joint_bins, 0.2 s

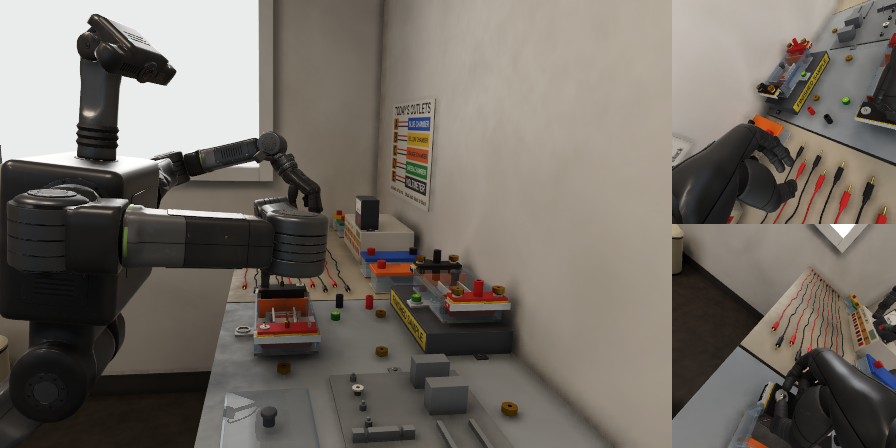R joints 92 -6 -92 94 78 -52 12, 316 240 64, 0 1 -100, -1 100 1, 5, tips 18 32 107, 18 60 108, 7 45 64, -10 42 58, -22 41 52. L joints 59 93 -37 107 106 -68 -16, 417 431 192, 0 0 -100, -86 50 0, 15, tips 15 -32 124, 24 -62 126, 6 -62 125, -10 -40 66, -22 -39 60. Torso joints 221. Base. Camera 326 -903 442, 13 97 -19, 99 -13 3

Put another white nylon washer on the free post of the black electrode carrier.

128 128 128 127 128 128 127 0 128 128 128 128 128 128 128 128 128 128 128 128 128 128 128 128 128 128 128 128 128 128 41 128 128 128 128 128 128 128 128 128 128 128 128 128 128 128 128 128 128 128
